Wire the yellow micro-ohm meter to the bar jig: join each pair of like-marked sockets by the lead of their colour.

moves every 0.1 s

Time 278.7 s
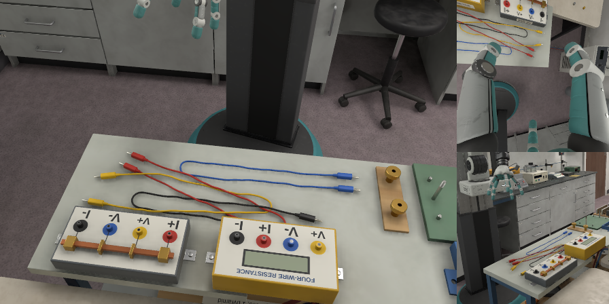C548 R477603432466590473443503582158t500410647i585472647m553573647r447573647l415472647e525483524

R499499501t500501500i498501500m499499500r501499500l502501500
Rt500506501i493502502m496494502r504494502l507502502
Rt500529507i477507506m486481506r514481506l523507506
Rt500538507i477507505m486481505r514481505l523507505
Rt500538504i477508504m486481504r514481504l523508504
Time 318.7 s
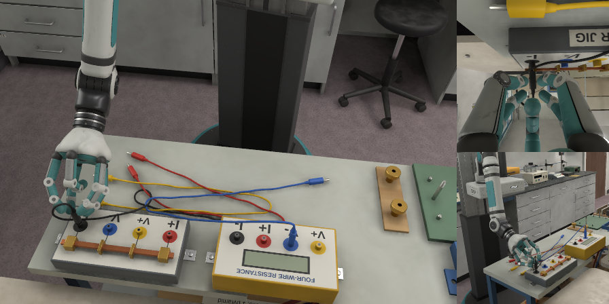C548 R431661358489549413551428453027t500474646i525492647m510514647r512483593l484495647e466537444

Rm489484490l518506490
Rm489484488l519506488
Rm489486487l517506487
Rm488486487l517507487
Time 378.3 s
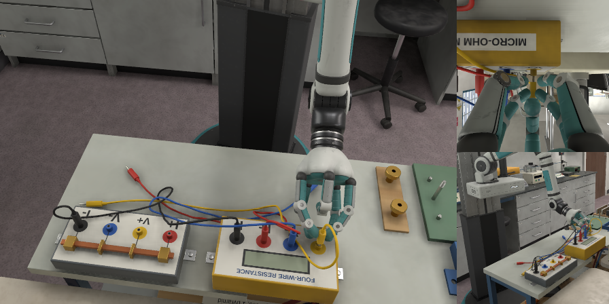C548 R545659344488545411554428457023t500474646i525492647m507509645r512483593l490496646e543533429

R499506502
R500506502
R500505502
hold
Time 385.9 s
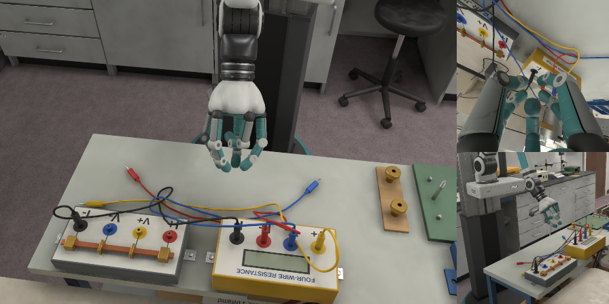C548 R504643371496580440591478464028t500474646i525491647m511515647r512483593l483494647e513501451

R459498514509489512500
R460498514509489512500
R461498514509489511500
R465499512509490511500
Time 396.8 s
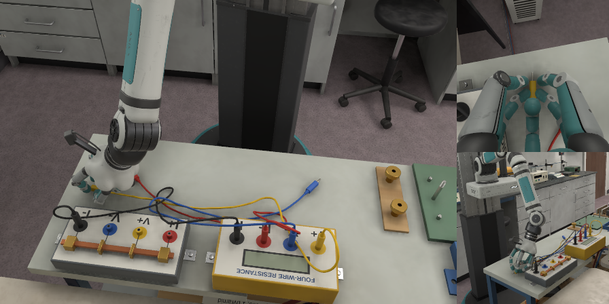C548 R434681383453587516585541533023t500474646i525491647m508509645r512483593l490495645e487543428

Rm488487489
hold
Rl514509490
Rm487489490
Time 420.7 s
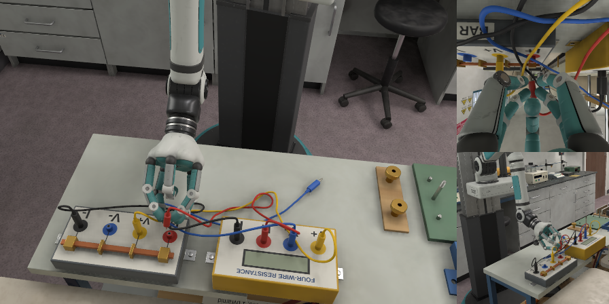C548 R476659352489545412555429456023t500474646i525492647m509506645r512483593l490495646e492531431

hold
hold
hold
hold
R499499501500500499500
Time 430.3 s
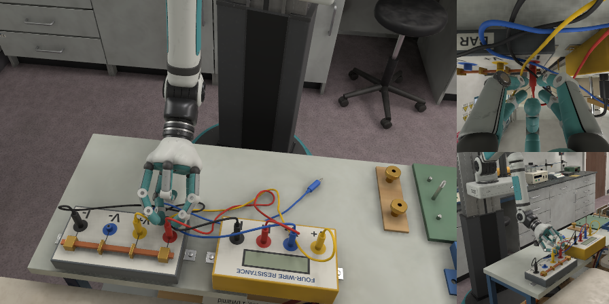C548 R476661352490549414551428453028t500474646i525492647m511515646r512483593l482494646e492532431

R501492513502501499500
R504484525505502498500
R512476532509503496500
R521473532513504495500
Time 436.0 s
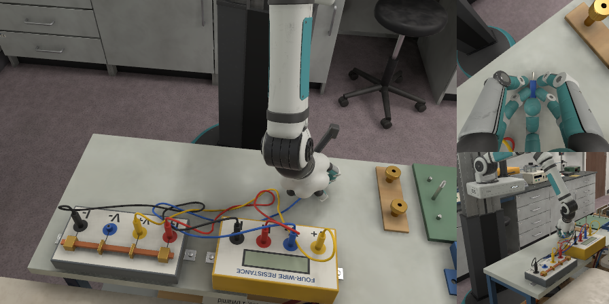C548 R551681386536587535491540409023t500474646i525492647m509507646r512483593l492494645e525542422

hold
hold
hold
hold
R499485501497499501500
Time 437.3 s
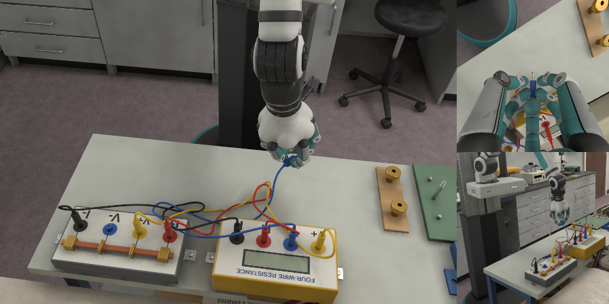C548 R532653381516599501498502400023t500474646i525492647m509507646r512483593l491494645e521511441

R461481492484495509500
R458483492484495510500
R455486491485495510500
R452491490486495510500
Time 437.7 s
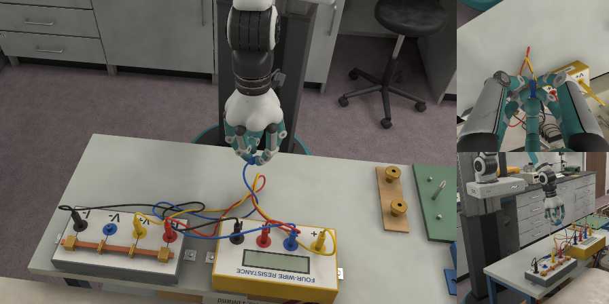C548 R513646376503598480508479402023t500474646i525492647m509507646r512483593l491494645e516503449

R450495489486495510500
R451498489486496510500
R453499491486496510500
R460500493484496509500
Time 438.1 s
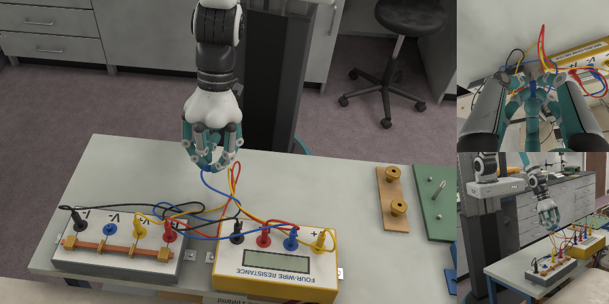C548 R493646371492591460518462409023t500474646i525492647m509507646r512483593l491494645e510503450

R465500494483497507500
R458500492484497507500
R449500490486496509500
R445499488487495509500
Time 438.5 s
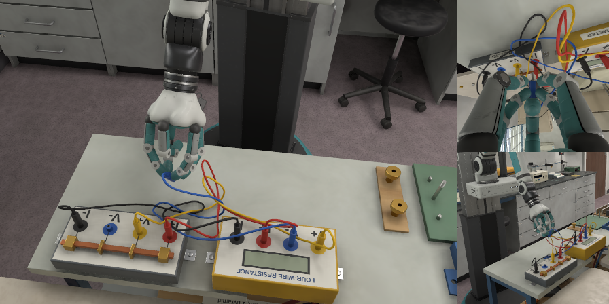C548 R474646366485579440529446421023t500474646i525492647m509507646r512483593l491494645e501506449

R445499488486495509500
R446499489485496509500
R447500489483496509500
R451504489483494509500
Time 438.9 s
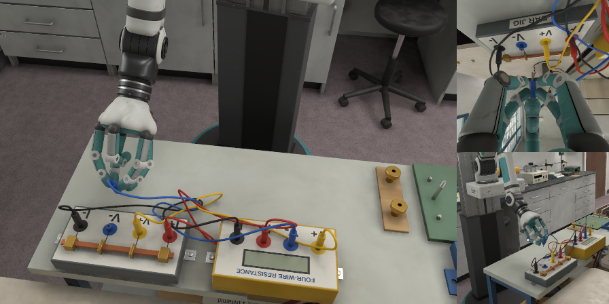C548 R451646360481561423542434437023t500474646i525492647m509507646r512483593l491494645e487514446

R459510490484493508500
R478521493488493506500
R497529496492493503500
R507527498495494501500
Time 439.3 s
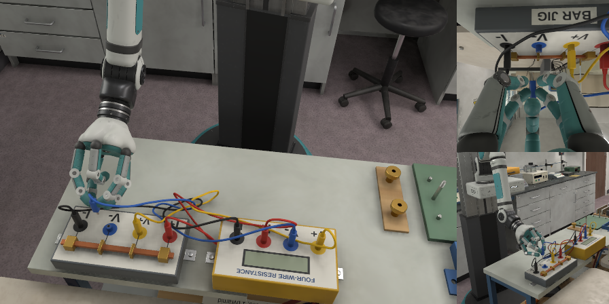C548 R444655356486547413552429453023t500474646i525492647m509507646r512483593l491494645e475529442

R507519500497496500500
R505510501
hold
hold
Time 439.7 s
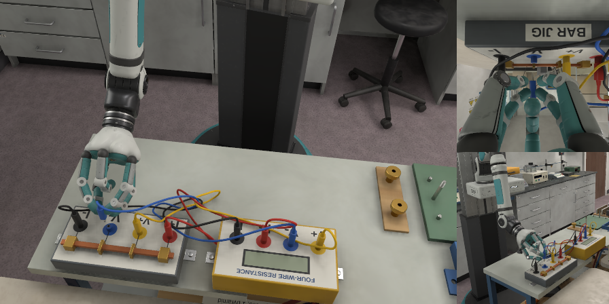C548 R446659356488546412553428456023t500474646i525492647m509507646r512483593l491494645e473534440

R500499501
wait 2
R500500501
R501502501
R502504501
R502505501
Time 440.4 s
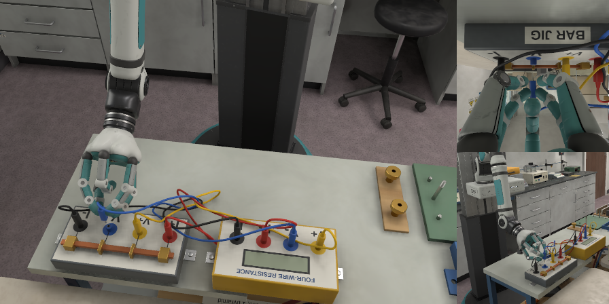C548 R446660356488546412553428456023t500474646i525492647m509507646r512483593l491494645e473535439

R501505502
R501505502
R500504501
R500504501
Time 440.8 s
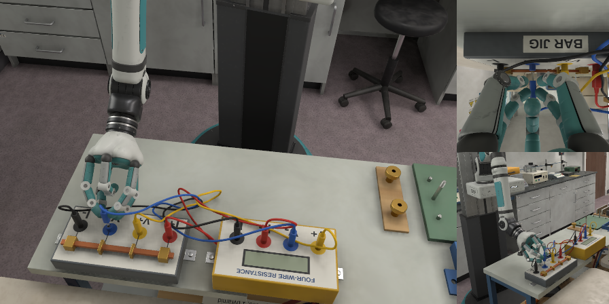C548 R446663357488546412553428456023t500474646i525492647m509507646r512483593l491494645e473537439

R500504501
R499504501
R499504501
R500505502
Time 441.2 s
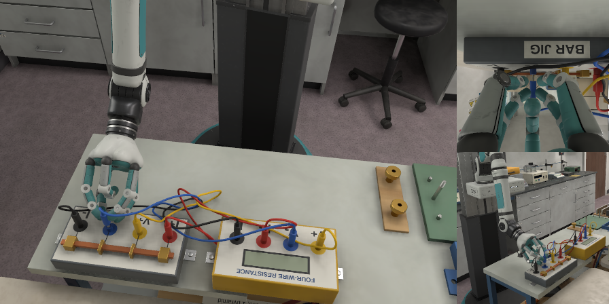C548 R446664356488545412553428456023t500474646i525492647m508508646r512483593l491495645e472539438

R500506503
R500506503
R500506502
R500504501
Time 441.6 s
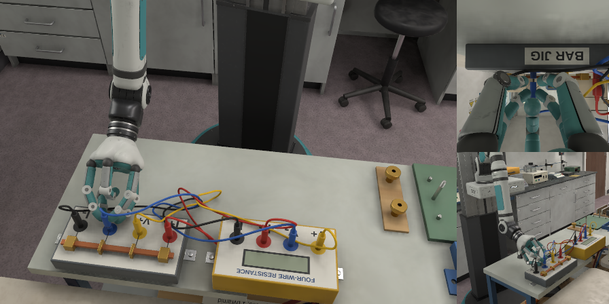C548 R446666357488545412553428456023t500474646i525492647m507509646r512483593l490496646e471541438

R500504502
hold
hold
hold
Rm506508500l491497500
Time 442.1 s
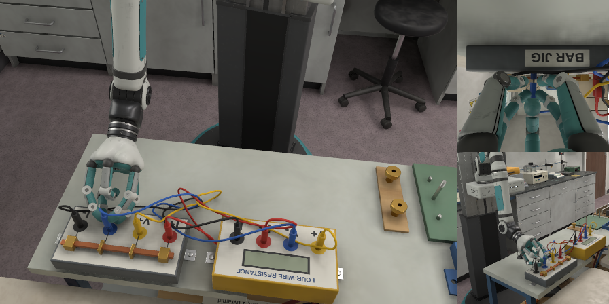C548 R446667357488545412554428456024t500474646i525492647m507510646r512483593l489497646e471541438

hold
Rl491497500
Ri502499500m506507500l491497499
Ri503498500m501502500l496498500
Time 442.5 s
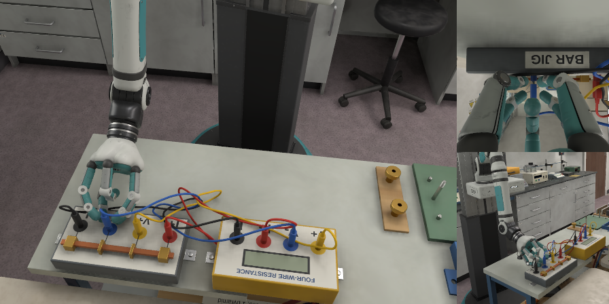C548 R446667357488546412553428456030t500474646i524493646m512518646r512483593l480494645e471541438

R501500501i504497500m499499500l499499500
Ri505496502l501500501
Ri506495503
Ri508495503
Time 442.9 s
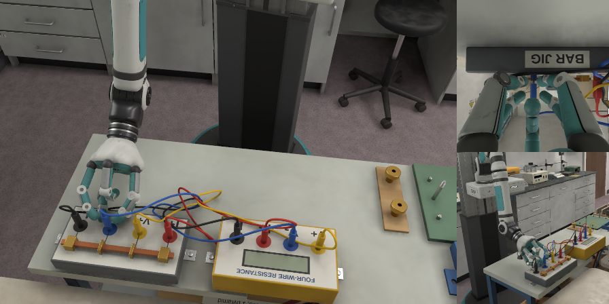C548 R446667357488546412553428456029t500474646i525492647m511517646r512483593l479494645e471541438

Ri508495504
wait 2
R501495500501499500500i506496502
R501489499502499500500i505497500
R500485498502500500500i501499498
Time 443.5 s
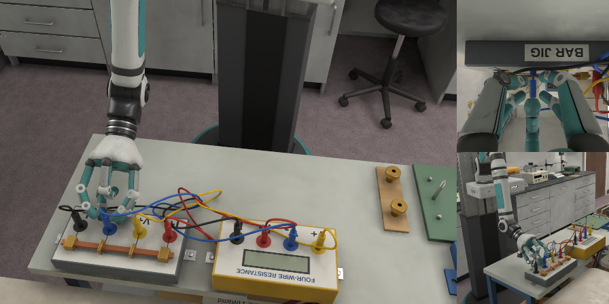C548 R446664356489547413554429455029t500474646i530488649m511517646r512483593l480494645e472539438

R500486498502500500500i496503498m500500501
Rl501500501
R500497500i496503499
Rm500499500
hold
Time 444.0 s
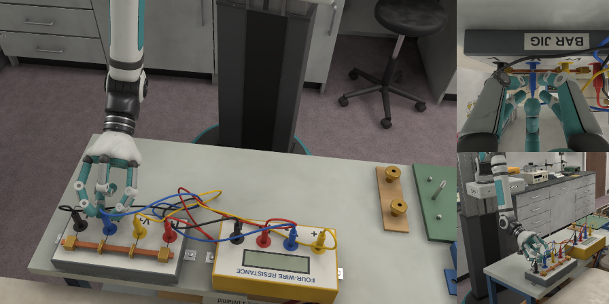C548 R446662356489549413553429454029t500474646i526492647m512517647r512483593l480494646e473536439

hold
R500498501
R500497501
R499497501500501500500
hold
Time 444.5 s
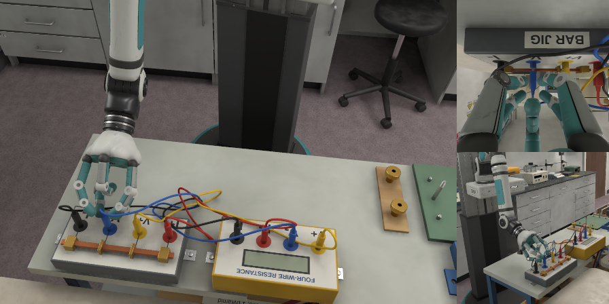C548 R446661356489549413553429453029t500474646i525492647m512516647r512483593l480494646e473535439

R500499500500500500500
hold
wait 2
Rm498497500l504501500
Rm491487494l515505494
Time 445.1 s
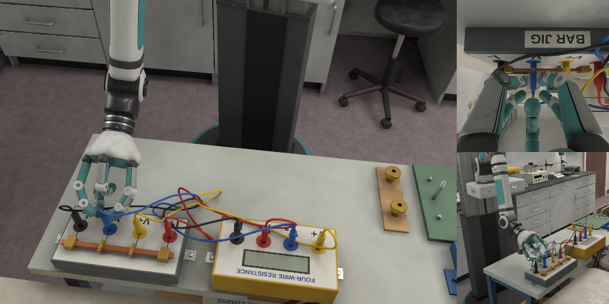C548 R446661356489549414553430453029t500474646i525492647m511516647r512483593l481494647e473535439

Rm490485491l517506491
Rm489485490l517506490
Rm490486488l516505489
Rm488486487l517506487
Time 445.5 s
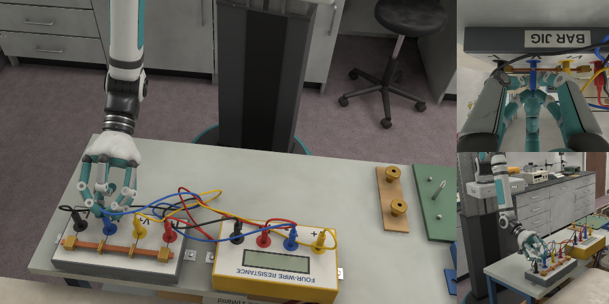C548 R446661356489549413553429453021t500474646i525492647m506506642r512483593l492496642e473535439

Rm488487487l516507487
hold
hold
R500503503
R501506503
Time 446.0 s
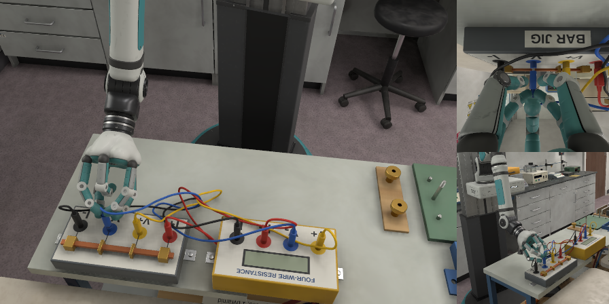C548 R446661356489548413553429454021t500474646i525492647m505506642r512483593l492497642e473535439

R501510504
R501514504
R501517505
R501518505
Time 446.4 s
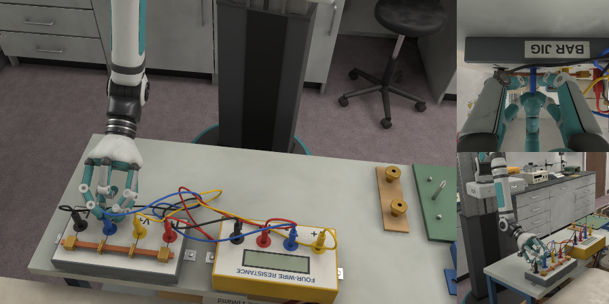C548 R446665356489548413554429454023t500474646i525492647m503510642r512483593l489501642e472538438

R500515504
R500512504
R500503502
R500493500
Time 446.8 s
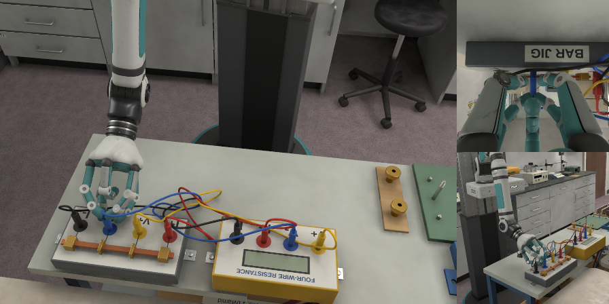C548 R446665356489548413554429454023t500474646i525492647m503511643r512483593l490501642e472539438

R500489498
R500488499m489486488l516506488
R500491501l513510489
R500494501
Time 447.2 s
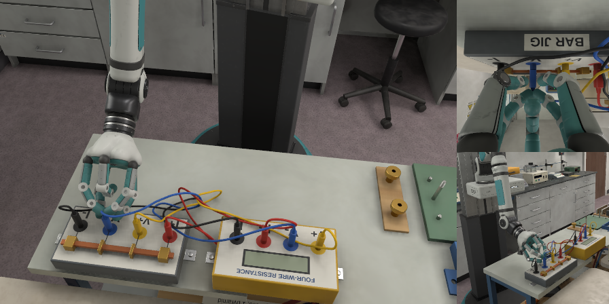C548 R446662356489549414553430453020t500474646i525492647m506504641r512483593l495497640e473535439

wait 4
R500498500
hold
hold
Rm506508501l491497501
hold
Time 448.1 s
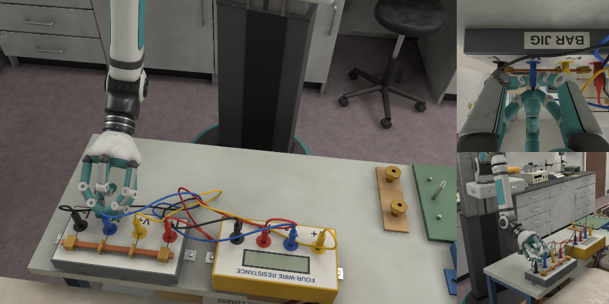C548 R446661356489549414553430453020t500474646i525492647m505504640r512483593l494498640e473535439

Rm506508500l491497500
Rm507511504l488496504
Rm503506505l494498505
Rm500503504l498499504
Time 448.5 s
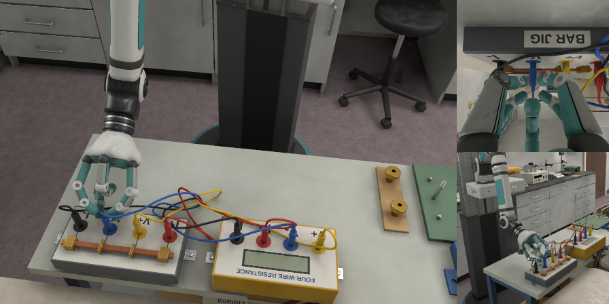C548 R446661355489549413553429453029t500474646i525492647m513515643r512483593l482494643e474535439

R501499501m498500503l501500503
hold
Rm499499501
Rl500500501
hold
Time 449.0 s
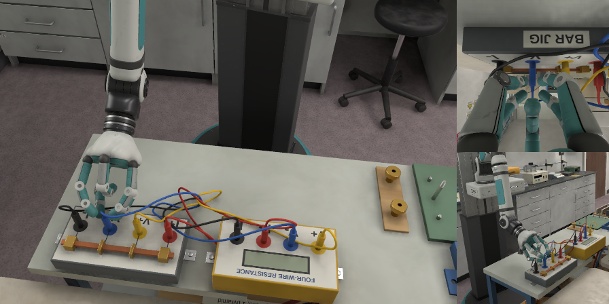C548 R446661355489549414553429453028t500474646i525492647m511515647r512483593l482494647e474535439

hold
hold
hold
R500500501
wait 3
R501492512
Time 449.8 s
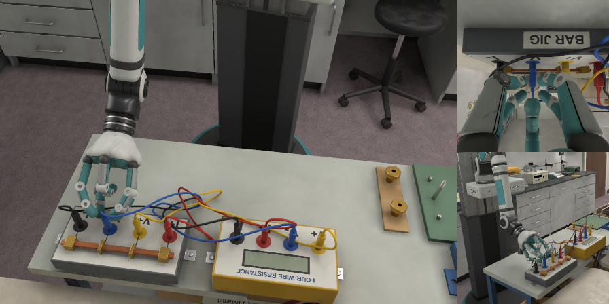C548 R446661356489549414553430453028t500474646i525492647m511515647r512483593l482494647e474535439

R503484524
R504476535501500500500
R505471539503500499500
R505465540505500499500
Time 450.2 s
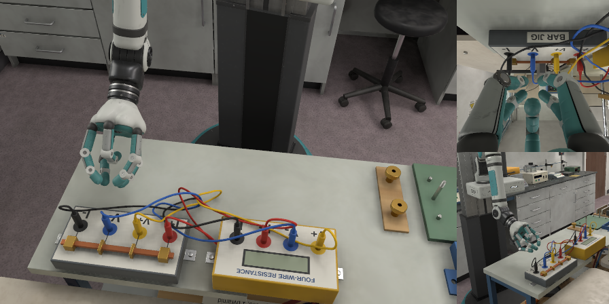C548 R448651370489551415553431451028t500474646i525492647m511515647r512483593l482494647e474524446

R505462540507500499500
R505463537508500499500
R504466534508500499500
R503471529507500499500
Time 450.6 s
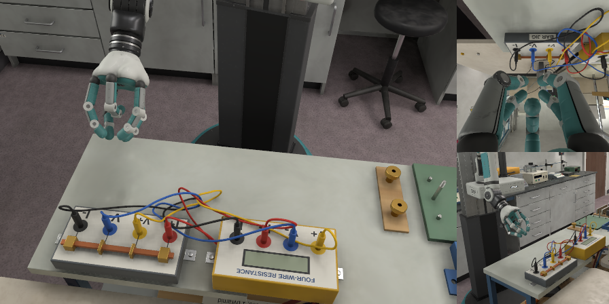C548 R450636386489561421552436443028t500474646i525492647m511515647r512483593l482494647e481505461

R503475524506499499500
R502481518504499499500
R501486513503500500500
R501492508502500500500
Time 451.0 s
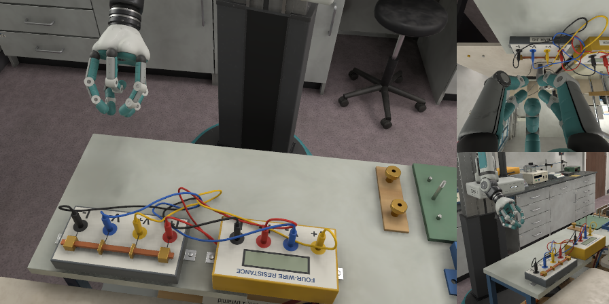C548 R451629393490565425552439440028t500474646i525492647m511515647r512483593l482494647e487497471

hold
hold
hold
Rt500476501i512496500m506508499r498503513l491497499
Rt500466504i522493505m508511502r496507518l487496502
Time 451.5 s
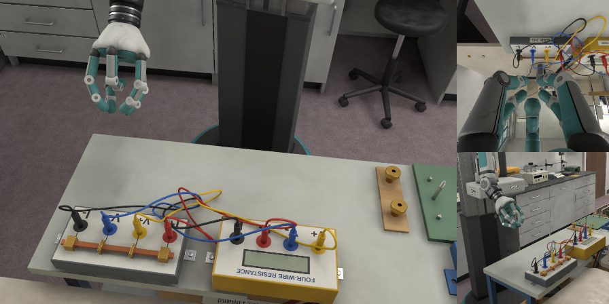C548 R451629393490565425552439440031t500470647i527491647m512516646r512483595l481494647e487496472

Rt500464502i522493504m513518506r495507517l478493506
Rt500475500i522493502m513518505r494509517l478493505
Rt500481499i522493500m513519503r493510516l478493503
Rt500487500i522493499m514519502r492511516l477493502
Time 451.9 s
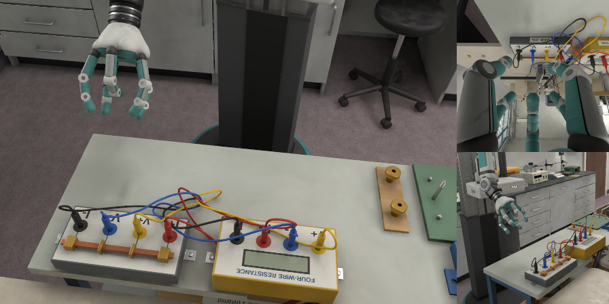C548 R451629393490565425552439440066t500431649i554483651m526536651r506492617l457486652e487496472

Rt500490500i521493498m514519500r491512515l477493500
Rt500491499i517494497m514519498r491513514l477493498
Rt500490499i513496498m514519496r490514513l477493496
Rt500490498i510497498m513518495r489515511l479493495
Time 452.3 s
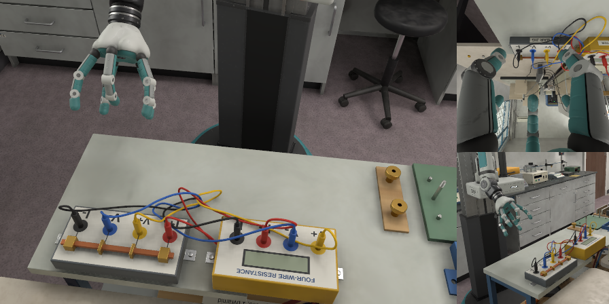C548 R451629393490565425552439440092t500417648i576475648m542558651r495507635l430477651e487496472

Rt500491498i508497498m509513496r488516510l484495495
Ri507498499m506509497r488517509l491497497
Rt500496499r487517507
Rr487518505
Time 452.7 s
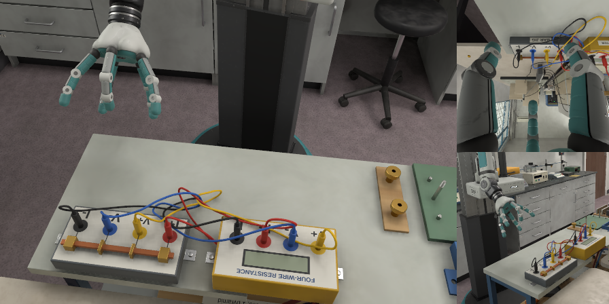C548 R451629393490565425552439440125t500409646i586472647m552572647r481526647l415472647e487496472

Rt500501500r487518504
Ri499500500r487519502
Rr486519501
Rt500501500r486519498
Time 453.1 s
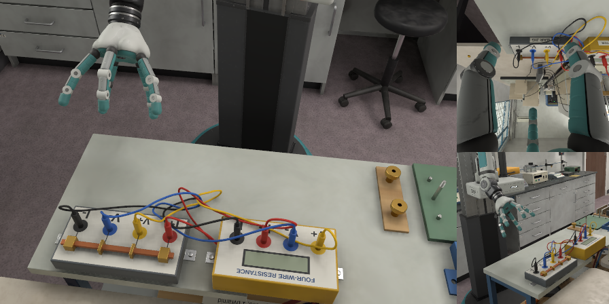C548 R451629393490565425552439440143t500410646i585472647m552573647r466547650l414472647e487496472

Rr488516498
Rr490513498
Rr493509499
Rr494508499
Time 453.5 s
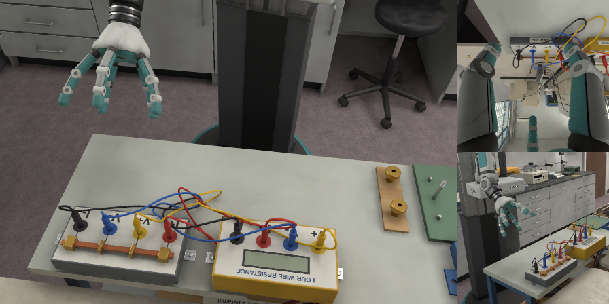C548 R451629393490565425552439440157t500410646i585472647m552573647r453565649l414472647e487496472

Rr495507498
Rr496506498
